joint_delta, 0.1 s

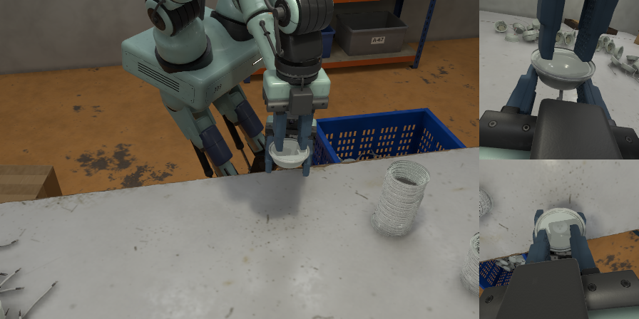R joints 7 29 -22 60 -4 76 22, 421 -435 192, 0 -1 -100, -75 -66 0, 30. L joints -64 89 -44 60 -13 -50 35, 421 -439 143, 44 -90 2, -90 -44 0, 54. Torso joints 278. Camera 689 -987 630, -44 65 -62, 83 56 1

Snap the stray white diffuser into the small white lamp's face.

R500500500500500500500540 L500501500501500501500490
